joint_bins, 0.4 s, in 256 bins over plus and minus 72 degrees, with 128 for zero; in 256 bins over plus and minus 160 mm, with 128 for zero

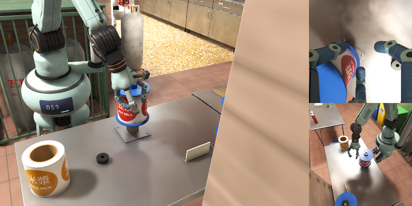R joints -28 19 109 23 33 78, 416 303 196, 9 36 -93, 37 -88 -30, 52, tips 0 -34 146, 30 17 146, -30 18 146. Torso joints 279. Camera 1162 130 659, -82 27 -51, 29 96 4

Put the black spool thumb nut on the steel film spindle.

130 131 124 127 130 127 103 128 125 128 129 130 128 126 129 128 128
